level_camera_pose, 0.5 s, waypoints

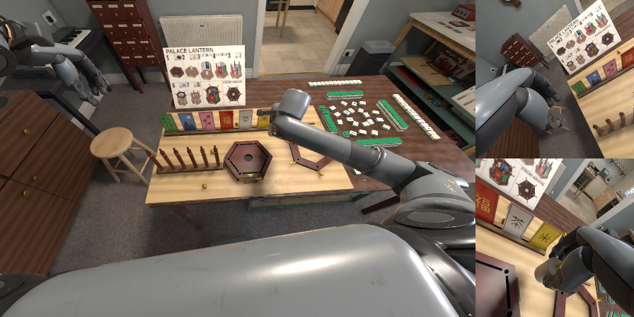R 149 481 467, 0 100 2, 12 -2 99, 31, tips 17 22 124, 25 69 125, 6 69 125, -13 42 57. L -343 240 335, 0 100 0, 14 0 -99, 24, tips 17 -27 124, 25 -67 124, 6 -67 124, -13 -40 67. Base. Head -8 58. Camera 646, 0 84 54, 100 0 0
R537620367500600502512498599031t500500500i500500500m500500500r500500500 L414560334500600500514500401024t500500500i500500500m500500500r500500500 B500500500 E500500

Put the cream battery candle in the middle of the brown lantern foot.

R515626348500600501512499599016t501515497i499493498m500493498r500499501 Lt500499499r500500499
